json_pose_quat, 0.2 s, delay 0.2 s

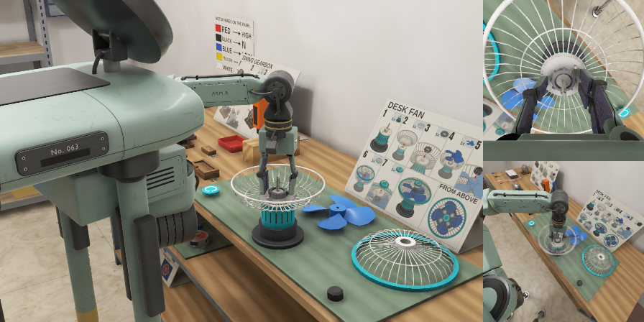R 588 57 149, 0 0 -100, -56 83 0, 55. Base. Camera -253 -829 704, 59 72 -37, 77 -64 -2
{"arm": {"position": [0.588, 0.057, 0.149], "rotation": [0.000, 0.295, -0.955, 0.000], "gripper": 0.055}, "base": [0.000, 0.000, 0.000]}

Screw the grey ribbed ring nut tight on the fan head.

{"arm": {"position": [0.587, 0.057, 0.149], "rotation": [-0.001, 0.463, -0.886, 0.000]}}
